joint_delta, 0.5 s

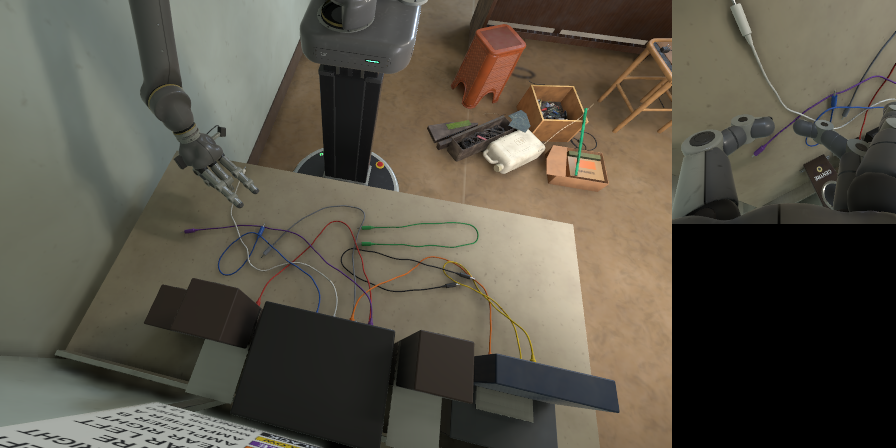R joints 78 60 38 110 -37 28 -103, 469 -283 80, 24 26 -94, 32 89 33, 22, tips 0 -24 158, 30 125 157, 0 22 160, -30 125 157. Torso joints 897. Base. Camera 876 158 863, -42 -10 -90, -22 98 0

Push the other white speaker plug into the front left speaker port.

R335366307672721136875499t500500500i500500501m500500500r500501500 B500500500
